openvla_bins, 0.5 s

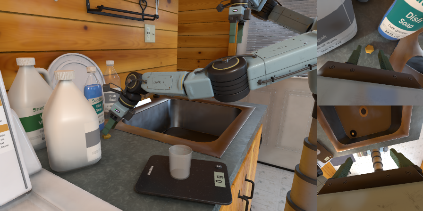R 318 -269 876, 0 96 27, 54 -23 81, 110. L -182 83 786, -56 76 34, 22 -26 94, 50. Camera 337, 0 -96 -27

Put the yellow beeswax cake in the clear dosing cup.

128 128 128 128 128 128 255 117 141 134 128 128 128 116
